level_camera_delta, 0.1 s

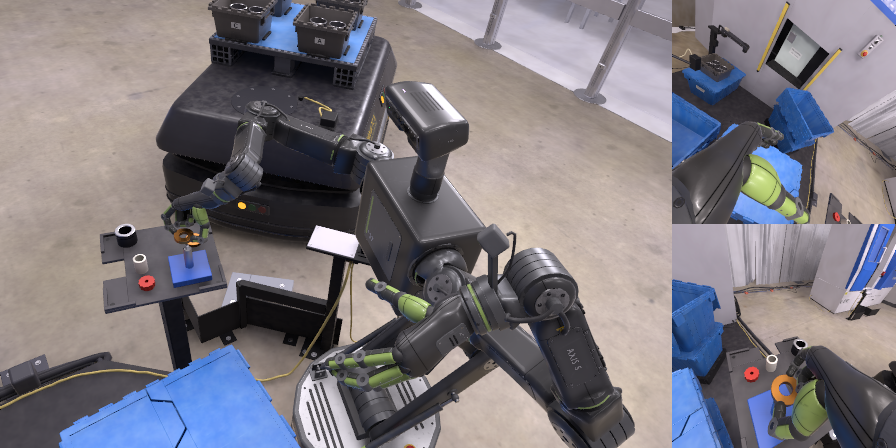R -269 810 806, -17 90 -40, -92 0 39, 24, tips 17 20 106, 17 73 107, 6 45 63, -10 42 56, -22 42 51. L 76 500 370, -76 43 48, 39 -28 88, 96, tips 15 12 123, 21 -106 124, 4 -106 125, -13 -107 122, -28 -104 102. Base. Camera 1840, 7 67 74, 99 -10 0

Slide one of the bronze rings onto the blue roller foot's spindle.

R505509495500499499485t501513496i502488496m500500501r500500500l500500500 L500500500 B500500500
